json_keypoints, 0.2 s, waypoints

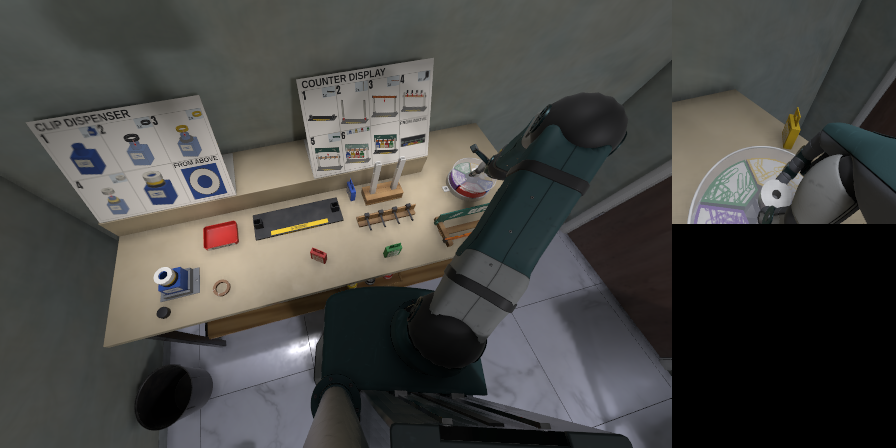R 625 -303 78, 31 20 -93, 54 -84 0, 14, tips 15 26 124, 16 66 125, 7 44 63. Base. Head 2 62. Camera 5 175 804, 47 2 -88, 4 -100 0
{"arm": {"points": [587.4, -327.6, 189.2, 615.5, -289.2, 77.7, 633.9, -317.7, 77.7], "thumb": [15.3, 26.2, 124.2], "index": [15.5, 65.7, 124.8], "middle": [6.5, 44.5, 63.1]}, "base": [0.0, 0.0, 0.000], "head": [0.042, 1.081]}

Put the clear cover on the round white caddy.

{"arm": {"points": [587.4, -327.7, 184.0, 619.3, -295.0, 72.6, 630.2, -311.9, 72.6], "thumb": [16.9, 38.5, 121.1], "index": [16.5, 53.7, 121.8], "middle": [6.5, 44.6, 63.5]}}
